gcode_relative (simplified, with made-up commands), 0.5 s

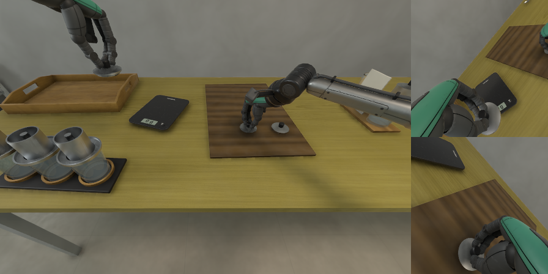R 677 -156 186, 1 0 -100, 94 34 1, 9, tips 15 35 124, 24 61 125, 7 57 124, -10 40 61, -21 40 55. L 604 223 420, 1 0 -100, -94 35 -1, 9, tips 15 -34 124, 24 -59 126, 6 -57 125, -10 -43 56, -22 -42 51. Base. Head 0 24. Camera 236 0 533, 73 0 -68, 0 -100 0

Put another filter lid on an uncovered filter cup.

T1 G91 G1 X0.4 Y-0.2 Z11.7 A0.0 B0.0 C0.0 S0.0
T1 M100 (thumb) 0.0 1.4 0.2
T1 M100 (ring) 0.1 0.9 -2.9
T1 M100 (little) -0.4 1.3 -2.5
T2 G91 G1 X0.0 Y0.0 Z0.0 A0.0 B0.0 C0.0 S0.0
